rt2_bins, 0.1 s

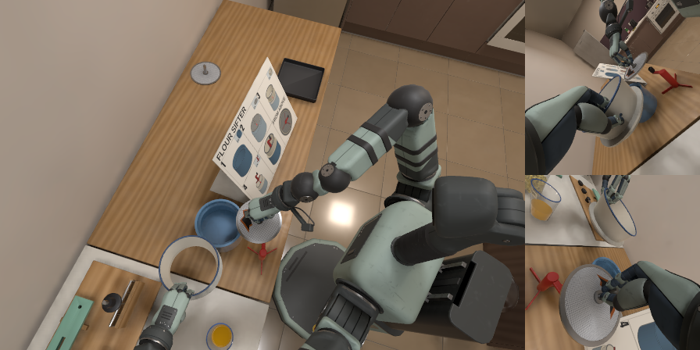R 382 123 181, 3 1 -100, 68 74 3, 2, tips 13 32 104, 18 43 106, 3 49 106, -10 39 102. L 398 386 202, 13 -34 -93, -34 87 -36, 0, tips 13 -34 104, 17 -44 105, 2 -42 103, -10 -42 102. Base. Camera 275 319 957, 21 -36 -91, -79 -61 5

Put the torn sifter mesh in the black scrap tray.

0 124 111 134 128 128 121 255 128 128 128 128 128 128 128 128 128 128 128 128 128 128 128 128 128 128 255 127 128 128 128 128 128 128 128 128 128 128 128 128 128 128
